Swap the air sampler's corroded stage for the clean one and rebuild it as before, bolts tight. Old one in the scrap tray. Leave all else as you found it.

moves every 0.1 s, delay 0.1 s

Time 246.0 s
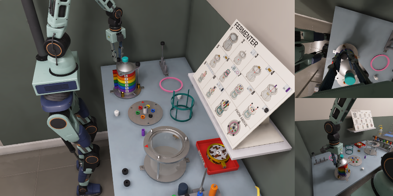C541 R456711587499600502582500557025e416575544

R503499498499559500500
R503499498499554500500
R502498498499533500500
R502498498499512500500
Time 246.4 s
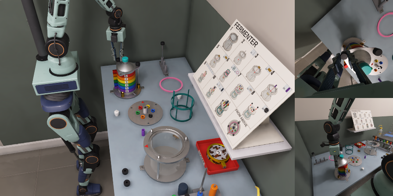C541 R457711587500600501597500474025e414574547

hold
hold
R502498498500498500510
R501498498500493500500
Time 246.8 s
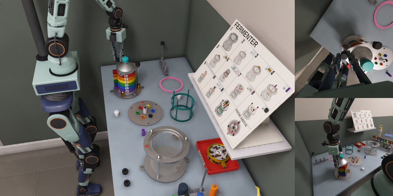C541 R457711587500600501593500463025e414574547

R501499498499475500500e504501495
R500500500499455500500
R500501500500445500500
R500500500500442500500
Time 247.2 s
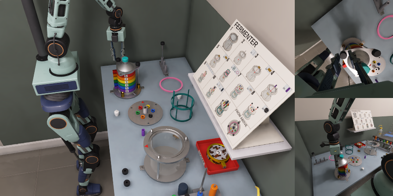C541 R457710586500600500600500499036e415575545

R500500500500440500500
R500500500500440500500e508502492
R500501500500441500500
R500500499500441500500
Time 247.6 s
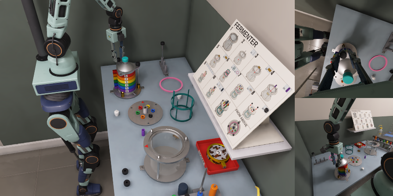C541 R457710587500600500564500577036e417575543

R499500500500440501500
R500500500500441501500e510504488
R500501500500440500500
R500500500500440500500e513505484
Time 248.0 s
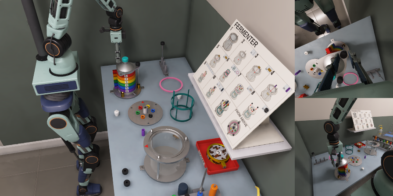C541 R457710586500600500481500598036e420576538

R500500500500441500500
R501500500500441500500
R499501500500440500500e518511479
R499501500500441500500
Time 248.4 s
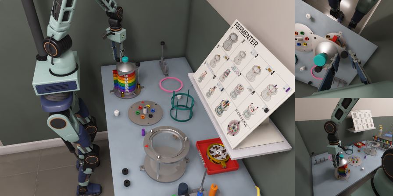C541 R457710586500600500411500546036e426578532

R500500499500441501500
R500500500500441501500e524518475
R500501500500441500500
R500501500500441500500e525523476
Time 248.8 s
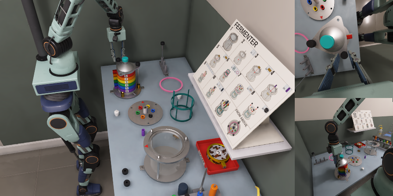C541 R457710586500600500408500460036e436585521

R500500500500441500500
R500500500500441500500
R500501500500443500500
R500501500500449501464e520526484
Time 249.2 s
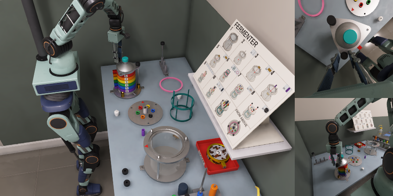C541 R457710586500600500474500404036e446595511

R500500500500468501500
R500500500500491500500
R499500500500520499500
R499500499500545500500
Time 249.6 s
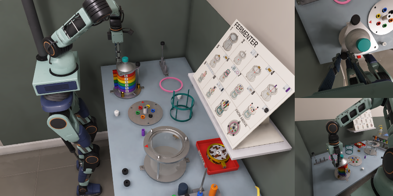C541 R457710587500600500522500402026e451603507

R499500500499556500500
R499500500499560500500e479474520
R500500501500560500500
R500500501500559500500
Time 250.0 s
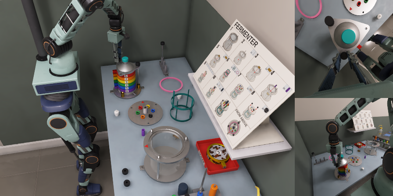C541 R457710586500600501448500415025e443592513

R500499501499559499500
R501499502499560500500
R501499502500559500500e480485524
R502499502500560499500
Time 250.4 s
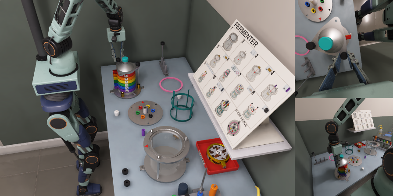C541 R457711586499600500401500487025e432583524

R502499502500560499500
R503499502500559499500
R503499502500559499500e486494517
R504499502499559499500
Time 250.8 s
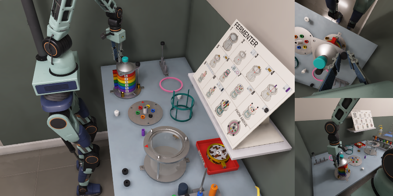C541 R456711586499600501428499569025e424577534

R504499502499559499500
R504499501499560499500
R504499501499559498500
R504499500499559499500
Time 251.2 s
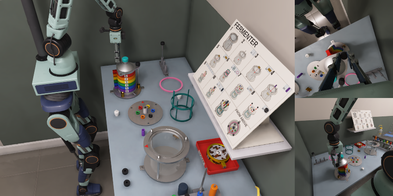C541 R456711586499600501509499600025e420576540

R504499500499560499500
R504498499499559499500e495499506
R504498499499560499500
R504498499499559500500
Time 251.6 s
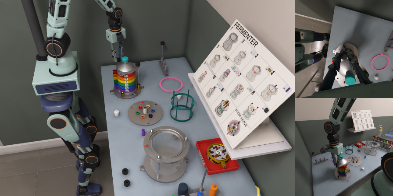C541 R456711587499600501583500556025e417575544

R503498499499558500500
R503498498499554500500
R502498498499533500500
R502498498499512500500
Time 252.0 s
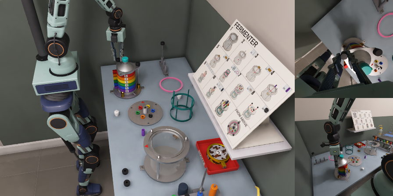C541 R457711587500600501597500475025e415574546

R502498499499502500500
hold
hold
R502498498499498500510
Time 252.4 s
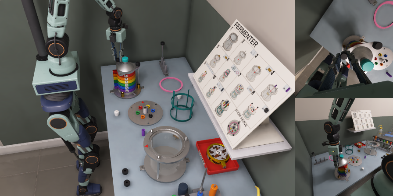C541 R457711587500600501593500464025e414574547

R502498498499493500500
R501498499499475500500
R499500500500456500500
R499501500500445500500
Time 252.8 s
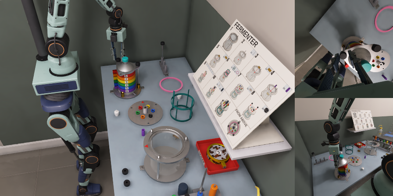C541 R457710586500600500598500479035e414574546

R500501499500442500500e507502492
R500500499499441500500
R500500499500440500500
R500500501500441501500
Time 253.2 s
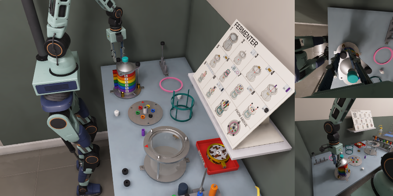C541 R457710586500600500580500560035e416575544

R500500500500441501500e509503490
R500500500500441500500
R500500499500440500500
R500501500500440500500e512504486
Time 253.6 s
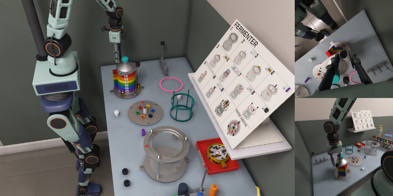C541 R457710586500600500503500600035e419576540

R500501500500441500500
R500500500500441500500
R500500500500441501500e517508481
R500500500500441501500
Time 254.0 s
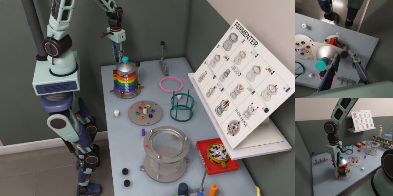C541 R457710586500600500424500565035e424578534

R501500500500441500500e521513476
R499501500500441500500
R499501500500440500500
R500500500500440501500
